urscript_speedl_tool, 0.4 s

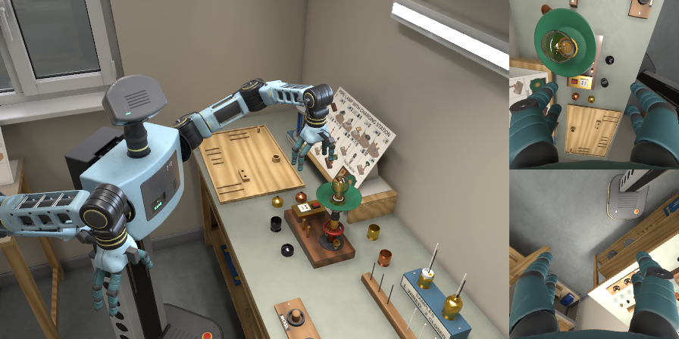R -280 752 600, 0 100 0, 37 0 93, 112, tips 19 -66 131, 19 66 131, -19 66 131, -19 -66 131. L 188 792 1126, 1 100 0, -89 1 -45, 99, tips 19 58 131, 19 -58 131, -19 -58 131, -19 58 131. Base. Camera 1175, 0 59 80, 100 0 0

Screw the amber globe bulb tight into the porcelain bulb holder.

speedl(in_tool([-0.001, 0.000, 0.000, 0.00, 0.00, 0.00]), a=5) # right
rq_move(0) # right
set_thumb([0.000, 0.000, 0.000]) # right
set_index([0.000, 0.000, 0.000]) # right
set_middle([0.000, 0.000, 0.000]) # right
set_ring([0.000, 0.000, 0.000]) # right
speedl(in_tool([-0.035, 0.036, 0.000, 0.00, 0.00, 0.00]), a=5) # left
rq_move(28) # left
set_thumb([0.000, 0.000, 0.000]) # left
set_index([0.000, 0.000, 0.000]) # left
set_middle([0.000, 0.000, 0.000]) # left
set_ring([0.000, 0.000, 0.000]) # left
set_base([0.000, 0.000, 0.000])
